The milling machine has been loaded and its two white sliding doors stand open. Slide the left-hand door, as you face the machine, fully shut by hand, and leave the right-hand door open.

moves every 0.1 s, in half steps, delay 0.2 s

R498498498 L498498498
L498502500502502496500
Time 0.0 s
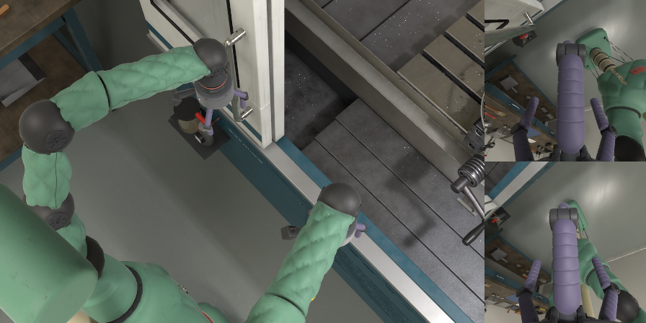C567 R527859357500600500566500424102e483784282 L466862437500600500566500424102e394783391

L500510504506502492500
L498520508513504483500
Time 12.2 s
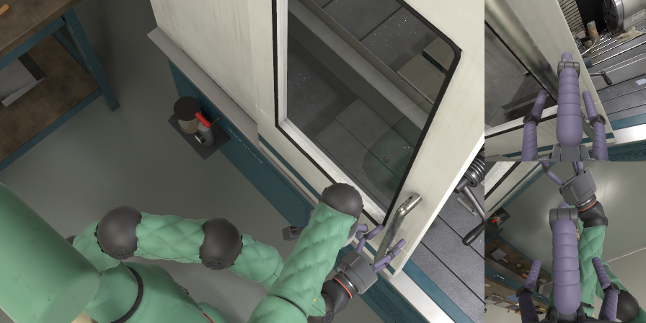C567 R528859357500600500566500424102e483785282 L567903369575500566566500425072e467837350

L420496432
L403496419
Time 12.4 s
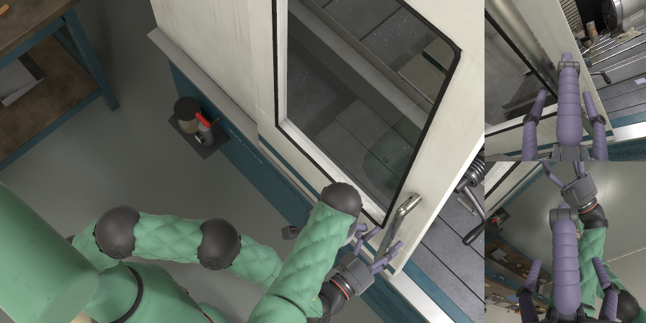C567 R528859357500600500566500424102e483785282 L563903365576500565565500424077e466835348

L397496414
L405496419
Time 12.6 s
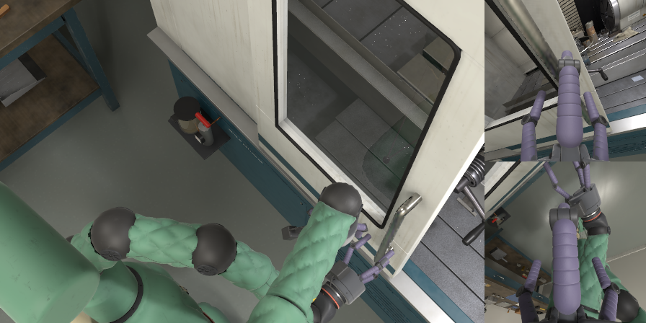C567 R528859357500600500566500424102e483785282 L556903359576500565565500424076e463832344

L422498434
L443498455
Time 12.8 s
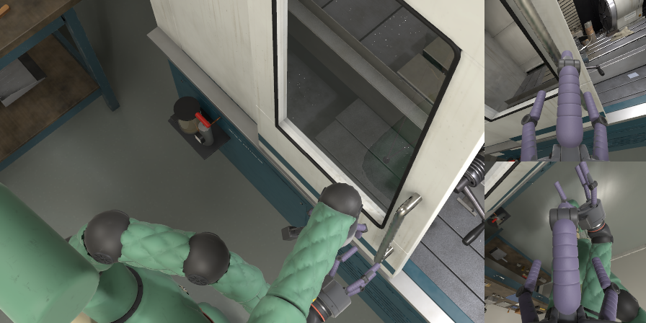C567 R527859356500600500566500424102e483785282 L547903352576500565565500424076e460830338

hold
L485496491
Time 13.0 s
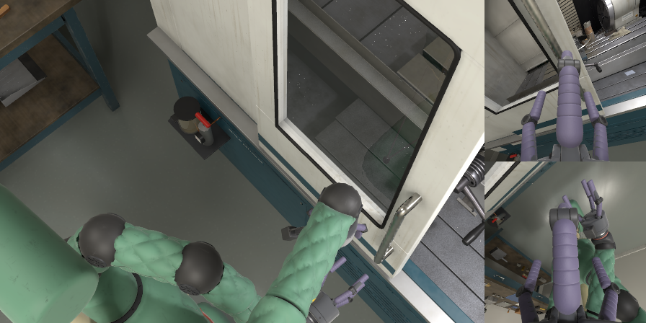C567 R527859356500600500566500424102e483785282 L542903347576500565565500424076e458828334

hold
hold
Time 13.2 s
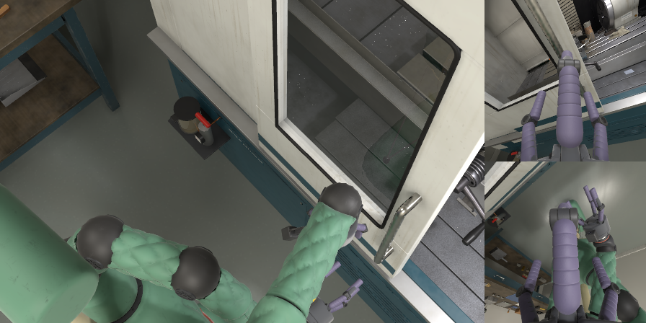C567 R528859357500600500566500424102e483785282 L540903346576500565565500424076e457828333

hold
hold
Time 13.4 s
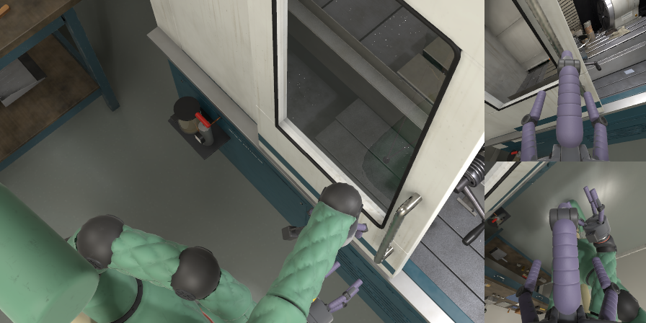C567 R528859357500600500566500424102e483785282 L540903346576500565565500424076e457828333

hold
L496498502
L494498502
hold
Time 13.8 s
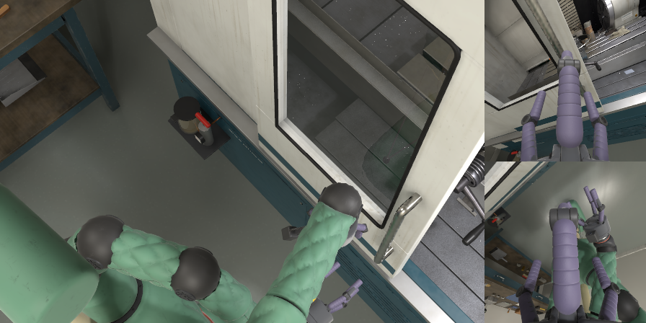C567 R528859357500600500566500424102e483785282 L540903346576500565565500424076e457828333

hold
hold
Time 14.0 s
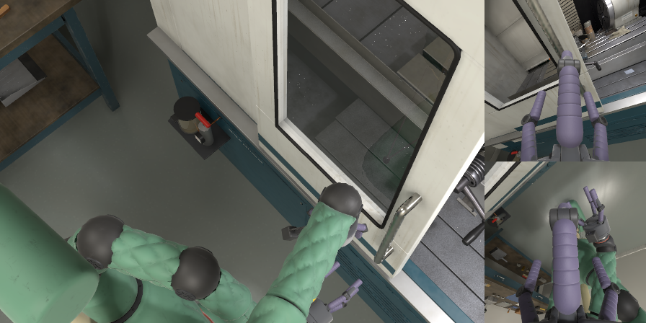C567 R528859357500600500566500424102e483785282 L540903346576500565565500424076e457828333

hold
hold
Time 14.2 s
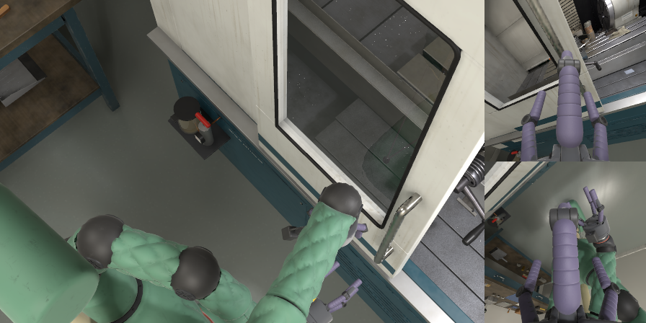C567 R528859357500600500566500424102e483785282 L540903346576500565565500424076e457828333

hold
hold
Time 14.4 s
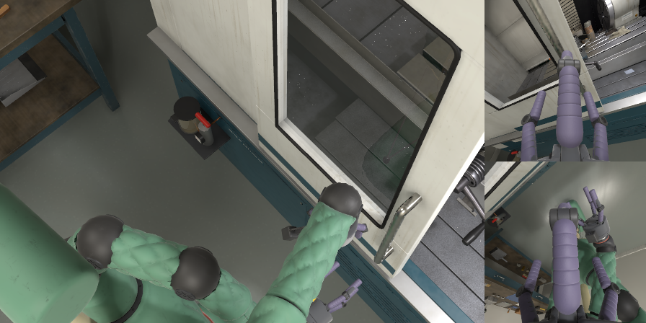C567 R528859357500600500566500424102e483785282 L540903346576500565565500424076e457828333

hold
hold
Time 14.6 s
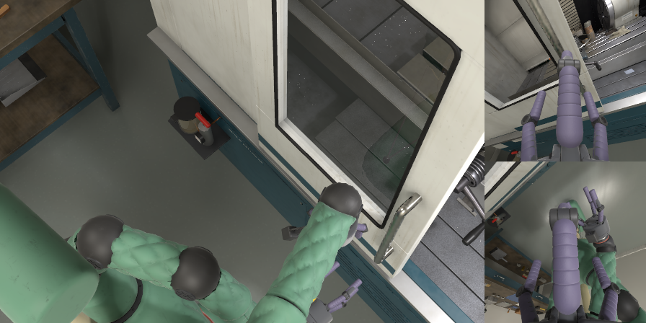C567 R528859357500600500566500424102e483785282 L540903346576500565565500424076e457828333

hold
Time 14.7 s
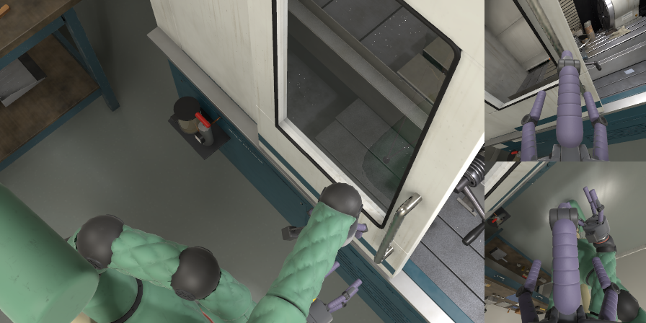C567 R528859357500600500566500424102e483785282 L540903346576500565565500424076e457828333

hold
hold
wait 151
done
